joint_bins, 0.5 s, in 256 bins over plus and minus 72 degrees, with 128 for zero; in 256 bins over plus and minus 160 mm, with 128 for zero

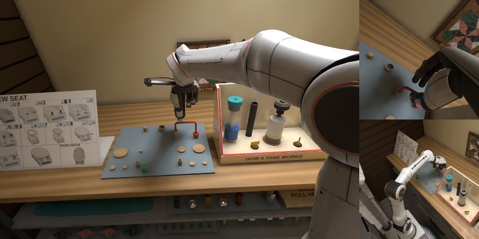R joints -24 6 98 -35 51 23, 632 221 129, 0 0 -100, 100 -1 0, 22, tips 22 45 177, 33 88 178, 9 88 178, -14 57 94, -30 56 85. Torso joints 357. Base. Camera -14 215 531, 84 1 -54, -2 -100 -5

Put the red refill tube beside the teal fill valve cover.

128 129 133 127 122 133 41 128 128 128 128 128 128 128 128 128 128 128 128 128 128 128 128 128 128 128
